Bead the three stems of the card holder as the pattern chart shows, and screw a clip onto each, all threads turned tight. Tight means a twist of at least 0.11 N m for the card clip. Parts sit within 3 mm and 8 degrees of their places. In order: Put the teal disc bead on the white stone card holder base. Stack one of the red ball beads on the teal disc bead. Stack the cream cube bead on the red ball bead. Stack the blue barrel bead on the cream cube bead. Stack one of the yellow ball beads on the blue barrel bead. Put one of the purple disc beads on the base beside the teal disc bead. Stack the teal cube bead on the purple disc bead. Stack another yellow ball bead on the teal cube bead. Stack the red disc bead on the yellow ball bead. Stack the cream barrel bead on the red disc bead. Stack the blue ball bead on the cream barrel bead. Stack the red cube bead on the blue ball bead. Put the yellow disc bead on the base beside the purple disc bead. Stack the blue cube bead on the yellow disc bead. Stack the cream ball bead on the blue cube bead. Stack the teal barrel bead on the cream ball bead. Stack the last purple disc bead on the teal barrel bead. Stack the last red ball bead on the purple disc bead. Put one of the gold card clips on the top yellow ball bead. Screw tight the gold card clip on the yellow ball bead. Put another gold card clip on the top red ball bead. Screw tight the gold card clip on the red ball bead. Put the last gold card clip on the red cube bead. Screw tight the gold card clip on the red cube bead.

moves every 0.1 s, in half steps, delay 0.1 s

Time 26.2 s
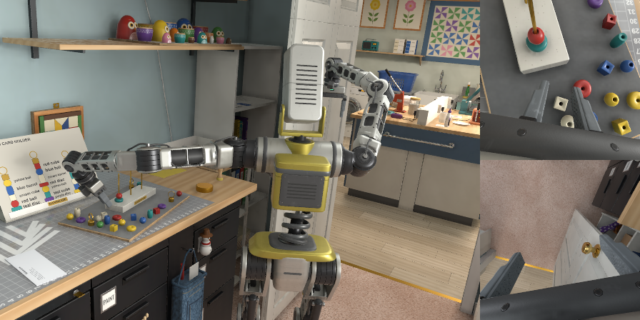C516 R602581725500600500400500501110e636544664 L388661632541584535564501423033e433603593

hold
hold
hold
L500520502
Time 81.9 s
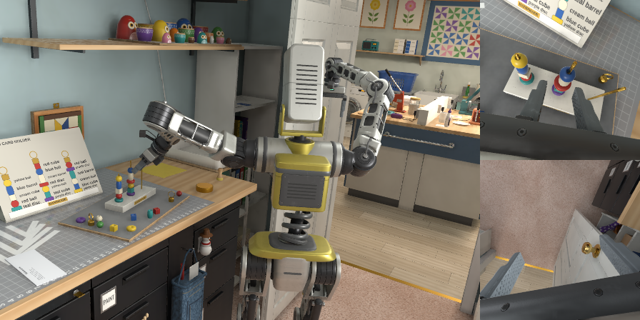C516 R603580725500600500400500501110e636544664 L408640668434574512518500598038e440568596

L561564433500424500500
L561568433498424500500
L561568433498426500500
L551558444498436500500
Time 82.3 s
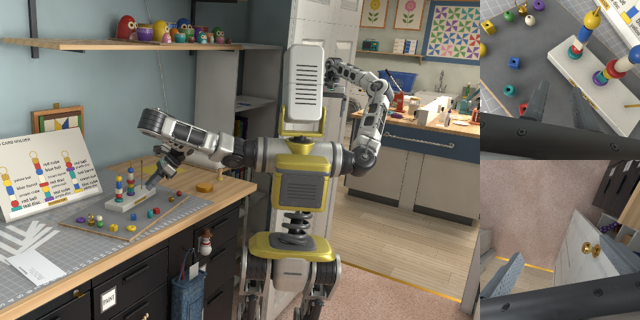C516 R602580725500600500400500501110e636544664 L421653654437575477465500594033e433577607

L540542459500450500500
L523524477500472500500
hold
hold
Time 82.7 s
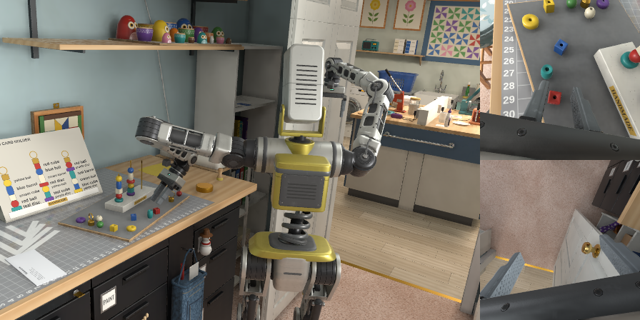C516 R602581725500600500400500501110e636544664 L430662645450574456434500575033e430584613

hold
L500518500500498500500
L502538500
L502544500
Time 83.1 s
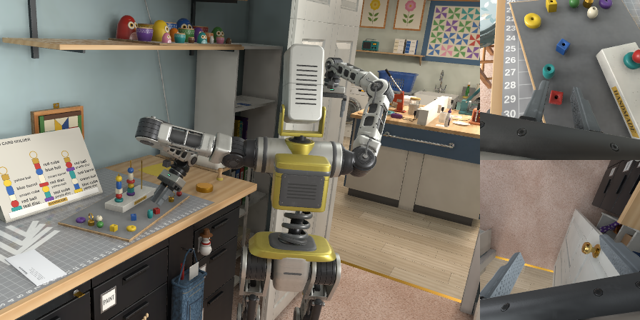C516 R603581725500600500400500501110e636544664 L430663644450574456433500575033e430585614

L500534500
L500518500
hold
L500502500
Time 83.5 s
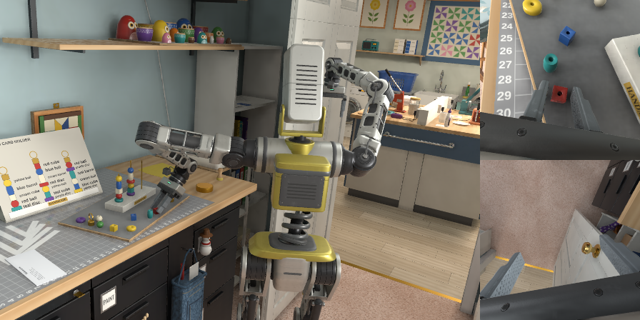C516 R602581725500600500400500501110e636544664 L430671644450574455433500574033e429589617

L500502500500500500467
L500500500
hold
hold
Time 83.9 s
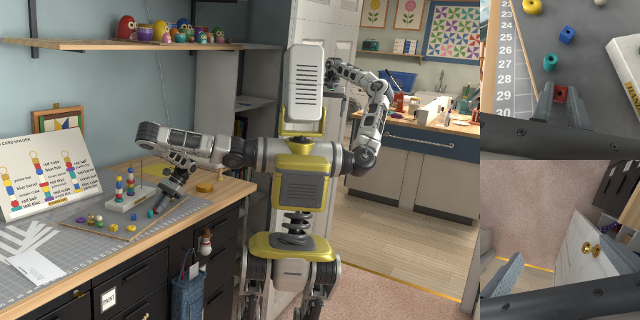C516 R602581725500600500400500501110e636544664 L430671644450574455433500574019e429589617

hold
hold
L491468507500508500500
L480436518500520500500
L461414537500544500500e515448458
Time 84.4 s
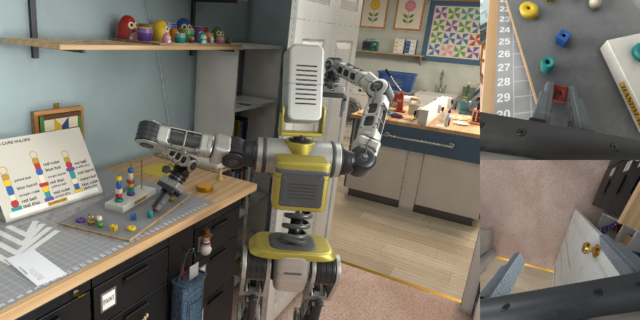C516 R602581725500600500400500501110e636544664 L429669645449574456435500576019e429587616

L443406553500564500500e523442443
L431402564500574500500e533436434
L431402566500576500500
L435402566500578500500
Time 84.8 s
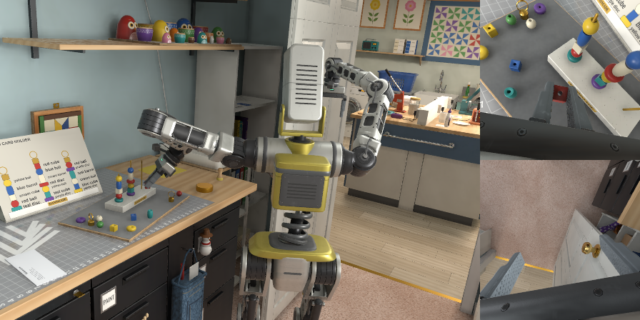C516 R602581725500600500400500501110e636544664 L417647657435575485477500597019e434575605

L439404565500576500500
L449418556502566502500
L460436543502550502500
L479464525500528500500
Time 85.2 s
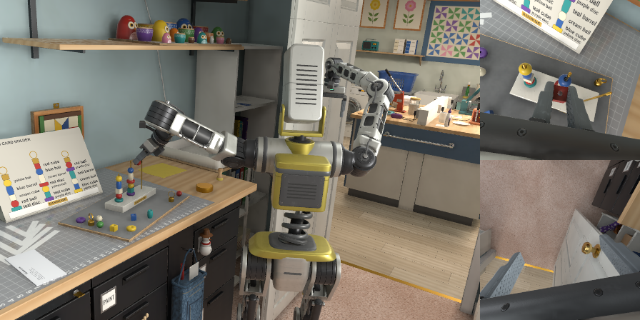C516 R603581725500600500400500501110e636544664 L406630668435574515523500597019e443566592

L493488509500510500500
hold
hold
hold
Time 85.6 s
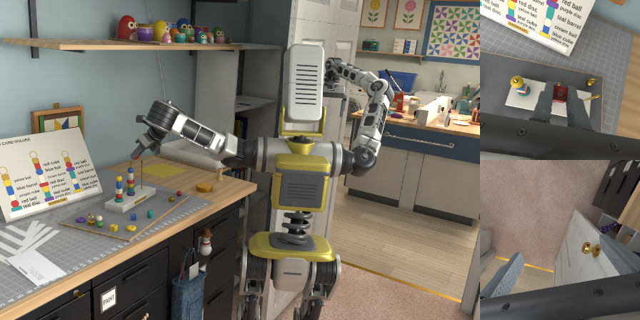C516 R602581725500600500400500501110e636544664 L403625672437574523535500594019e445565589

hold
L500502500
hold
L500502500
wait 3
L483502506
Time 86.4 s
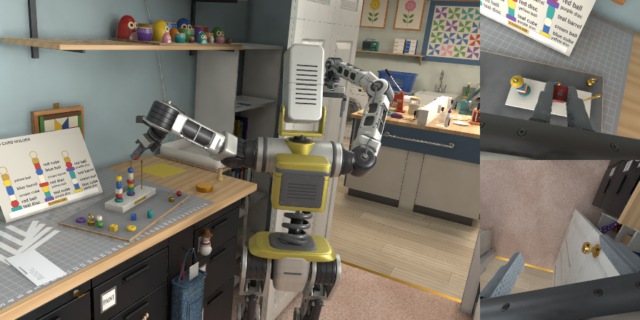C516 R602581725500600500400500501110e636544664 L403625672437574523535500594019e444565589

L466506512
L470516510
L487524504
L498536502500500500500
